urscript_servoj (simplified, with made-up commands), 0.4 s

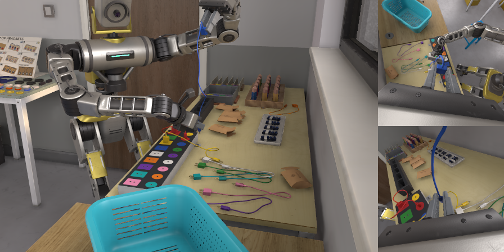R joints 71 9 -76 62 -58 61 -67, 477 135 876, -24 82 -52, 97 26 -4, 11. L joints 111 44 -63 79 -61 101 -23, 455 170 1206, 15 -57 -81, -97 -26 0, 22. Torso joints 330. Base. Camera 1501 -540 1320, -80 49 -34, 53 85 0
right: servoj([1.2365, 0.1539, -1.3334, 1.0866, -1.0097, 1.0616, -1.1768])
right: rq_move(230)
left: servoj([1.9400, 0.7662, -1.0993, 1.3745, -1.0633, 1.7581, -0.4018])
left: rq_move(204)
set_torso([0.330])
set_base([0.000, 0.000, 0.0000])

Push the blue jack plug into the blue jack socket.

right: servoj([1.2373, 0.1471, -1.3324, 1.0783, -1.0082, 1.0668, -1.1814])
right: rq_move(255)
left: servoj([1.9403, 0.7696, -1.0980, 1.3768, -1.0617, 1.7593, -0.4015])
left: rq_move(255)
set_base([0.020, 0.002, 0.1691])
